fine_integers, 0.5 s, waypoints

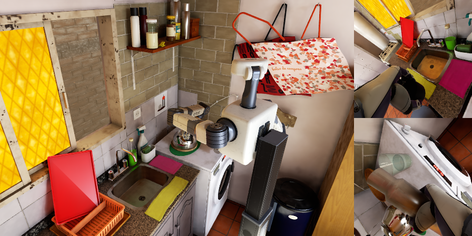R 491 -429 98, 97 23 3, 10 -32 -94, 14, tips 16 23 121, 20 57 123, 7 47 123, -12 53 120, -27 73 109. L 481 -50 315, 0 0 -100, -21 -98 0, 46, tips 14 -15 124, 21 -75 125, 5 -76 125, -13 -68 121, -28 -83 110. Base. Camera -470 1045 1211, 62 -64 -46, -71 -70 1
49121,-42921,9761,-14971,8121,-12976,1415,1550,2314,12124,2023,5723,12269,660,4734,12323,-1227,5272,11982,-2696,7307,10919,48106,-4967,31503,31245,-3247,-36,4576,1443,-1496,12435,2062,-7521,12535,458,-7623,12533,-1260,-6812,12134,-2765,-8286,10977,0,0,0

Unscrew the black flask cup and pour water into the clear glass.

49047,-42890,9856,-15024,8159,-12925,46,1939,6437,10540,1988,3667,11451,549,3867,11863,-1209,5060,11914,-2715,7156,10927,48035,-4931,31553,31239,-3248,-24,3069,1677,-5010,11485,1951,-5370,11983,534,-6207,12129,-1149,-6650,12053,-2758,-8285,10976,2,-3,4
